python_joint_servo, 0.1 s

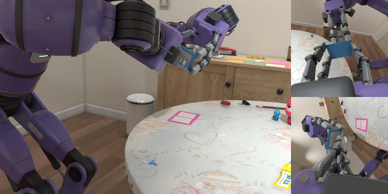R joints 105 82 -70 101 -16 55 -150, 576 -35 966, -16 93 -32, -37 -36 -86, 0. L joints 83 69 -33 99 136 -65 -36, 587 29 973, -14 -92 -37, -91 -2 40, 75. Torso joints 275. Camera 876 -670 1061, -48 83 -27, 86 51 3
right.servo_j([1.827, 1.426, -1.225, 1.760, -0.282, 0.965, -2.617])
right.gripper.move(0.000)
left.servo_j([1.453, 1.211, -0.573, 1.729, 2.379, -1.138, -0.621])
left.gripper.move(0.075)
torso.move(0.275)

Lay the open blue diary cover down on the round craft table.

right.servo_j([1.780, 1.417, -1.203, 1.737, -0.212, 0.974, -2.636])
left.servo_j([1.343, 1.199, -0.501, 1.739, 2.456, -1.056, -0.649])
left.gripper.move(0.067)
